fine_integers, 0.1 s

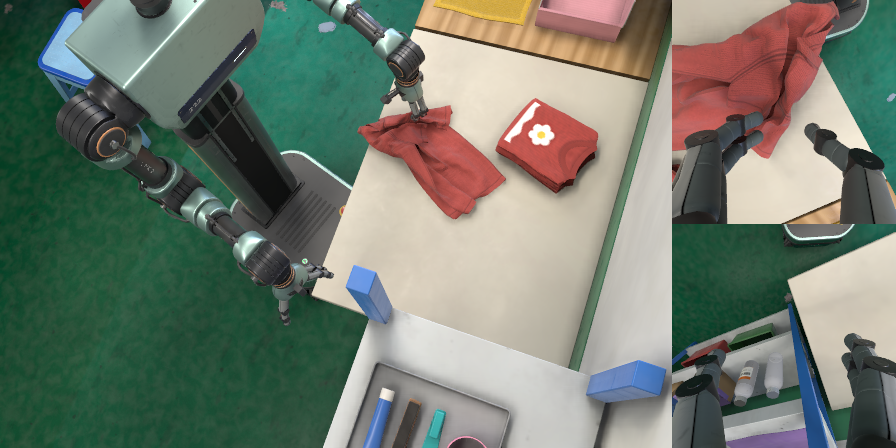R 450 -224 224, 18 0 -98, 0 100 0, 126, tips 0 -75 146, 12 74 147, -12 74 147. L 300 360 93, 0 0 -100, -94 34 0, 45, tips 0 32 146, 12 -31 147, -12 -31 147. Base. Camera 874 -245 1695, -31 13 -94, 76 63 -16
44981,-22367,22386,1,29655,26,12610,0,-7490,14558,1152,7364,14674,-1151,7365,14673,30039,36031,9323,18071,-25676,59,4540,0,3166,14586,1151,-3091,14691,-1152,-3077,14688,0,0,0

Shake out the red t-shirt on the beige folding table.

44996,-22371,22395,3,29651,47,12610,0,-7487,14559,1152,7360,14675,-1151,7360,14675,29243,36753,11132,18952,-25028,60,4575,0,3194,14586,1152,-3125,14689,-1151,-3111,14687,3,-23,-1
